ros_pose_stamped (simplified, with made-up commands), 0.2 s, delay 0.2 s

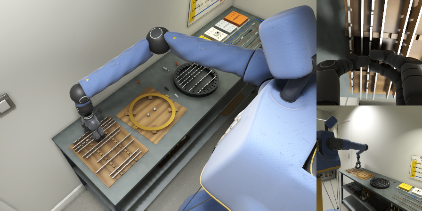R 793 223 30, 1 0 -100, -100 4 -1, 0, tips 0 -10 158, 15 9 160, -15 10 160. Camera 45 555 1233, 40 -47 -79, -76 -65 0
pose: {position: {x: 0.7935, y: 0.2234, z: 0.0301}, orientation: {x: -0.691, y: 0.723, z: -0.002, w: 0.002}}
gripper: {position: 0.0000}
thumb: {thumb_x: 0.0000, thumb_y: -0.0102, thumb_z: 0.1578}
index: {index_x: 0.0152, index_y: 0.0095, index_z: 0.1600}
middle: {middle_x: -0.0152, middle_y: 0.0095, middle_z: 0.1599}

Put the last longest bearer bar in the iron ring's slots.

pose: {position: {x: 0.7936, y: 0.2234, z: 0.0355}, orientation: {x: -0.691, y: 0.723, z: -0.003, w: 0.002}}
thumb: {thumb_x: 0.0000, thumb_y: -0.0034, thumb_z: 0.1540}
index: {index_x: 0.0152, index_y: 0.0033, index_z: 0.1572}
middle: {middle_x: -0.0152, middle_y: 0.0033, middle_z: 0.1571}
